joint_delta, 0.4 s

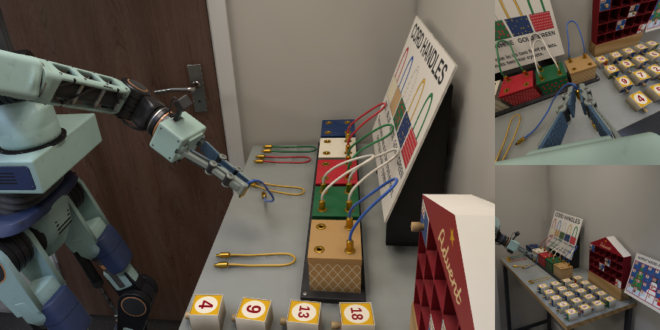R joints 68 70 70 146 26 -77 105, 522 -81 162, 80 -24 -55, -20 -97 13, 10. Torso joints 414. Base. Camera 725 -816 584, -22 86 -45, 98 19 -11

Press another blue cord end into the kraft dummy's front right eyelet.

R658584422404162720531490 B500500500
